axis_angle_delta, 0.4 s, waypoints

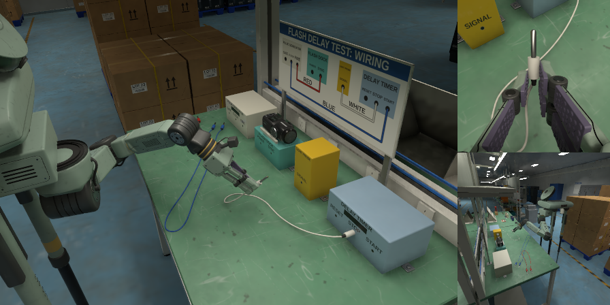R 678 -26 107, 59 -43 -69, -58 -82 1, 13. Base. Camera 347 -756 720, 30 79 -53, 92 -39 -7

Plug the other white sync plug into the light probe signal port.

position: 5.7 -0.8 -0.7; rotation: -0.16 -0.17 0.97 25.8; gripper: 0.0
